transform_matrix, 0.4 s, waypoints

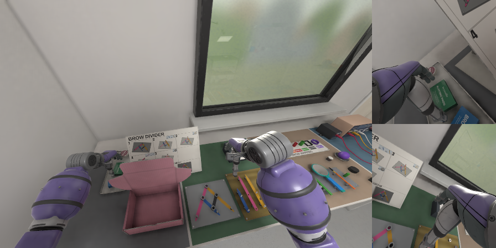R 450 -167 211, 0 0 -100, 100 0 0, 96, tips 15 -12 123, 21 106 124, 4 106 125, -13 107 122. L 511 388 40, 0 0 -100, -100 -7 0, 83, tips 15 2 125, 21 -96 126, 4 -96 125, -12 -96 122. Base. Camera 154 3 635, 77 3 -64, 3 -100 0
right matrix: 0.000 1.000 0.000 0.450 1.000 0.000 0.000 -0.167 0.000 0.000 -1.000 0.211; gripper: 0.096; thumb: 0.015 -0.012 0.123; index: 0.021 0.106 0.124; middle: 0.004 0.106 0.125; ring: -0.013 0.107 0.122
left matrix: 0.075 -0.997 -0.001 0.511 -0.997 -0.075 0.005 0.388 -0.005 0.001 -1.000 0.040; gripper: 0.083; thumb: 0.015 0.002 0.125; index: 0.021 -0.096 0.126; middle: 0.004 -0.096 0.125; ring: -0.012 -0.096 0.122
base: 0.000 0.000 0.000

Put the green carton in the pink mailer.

left matrix: 0.075 -0.997 0.000 0.511 -0.997 -0.075 0.005 0.387 -0.005 -0.001 -1.000 0.020
